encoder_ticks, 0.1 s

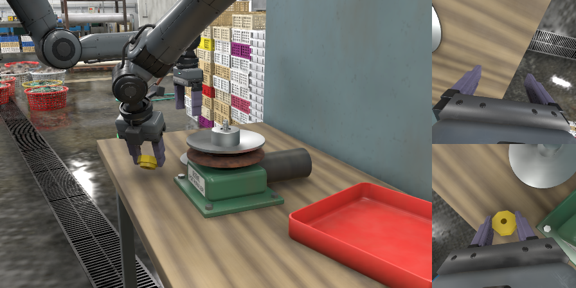R joints 67 21 -127 111 -27 -47 -66, 300 -16 40, 28 28 -92, 70 -72 -1, 47. L joints 19 -1 3 78 -15 -97 12, 539 240 80, 0 0 -100, 0 100 0, 94. Torso joints 545. Camera -78 -931 380, 50 81 -30, 85 -52 0
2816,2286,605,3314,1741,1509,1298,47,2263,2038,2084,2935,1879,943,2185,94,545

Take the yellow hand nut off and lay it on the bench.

2785,2334,523,3329,2064,1474,1046,38,2263,2038,2084,2936,1879,943,2185,94,544
